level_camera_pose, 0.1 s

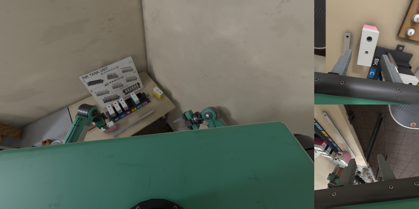R 131 643 213, -67 74 -3, 48 41 -77, 44. L -365 711 240, 1 100 -1, -60 1 80, 60. Base. Head -6 61. Camera 828, 0 87 49, 100 0 0
R533661303433574497548541423044 L409678310501600499440501580060 B500500500 E500500

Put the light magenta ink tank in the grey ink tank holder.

L409680310501600499440501580060
